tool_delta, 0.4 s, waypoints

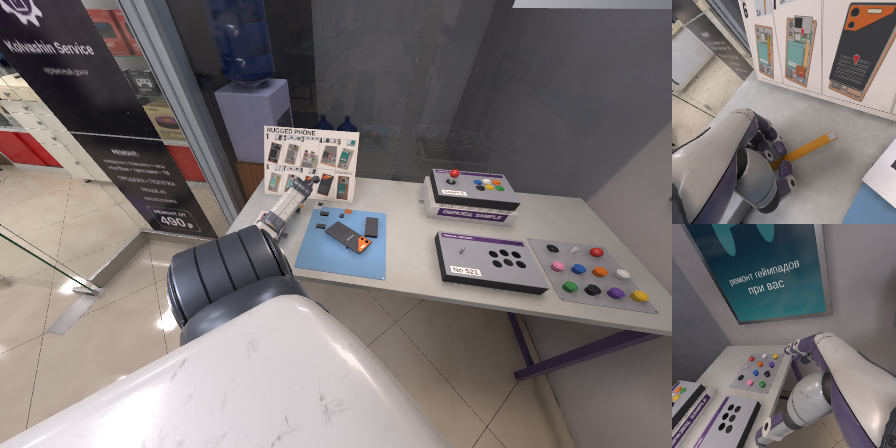R 475 255 65, 18 57 80, 98 -7 -18, 96, tips 15 -12 123, 21 106 124, 4 106 125, -13 107 122, -28 104 102. L -188 678 722, 5 100 7, 78 0 -63, 0, tips 18 -34 107, 19 -56 108, 7 -44 68, -10 -40 61, -21 -40 55. Base. Head 57 46. Camera 671, 0 72 69, 100 0 0

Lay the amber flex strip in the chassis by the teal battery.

R500500500 L501500485500500500499t501495498i500503498m500500496r500499497l500499497
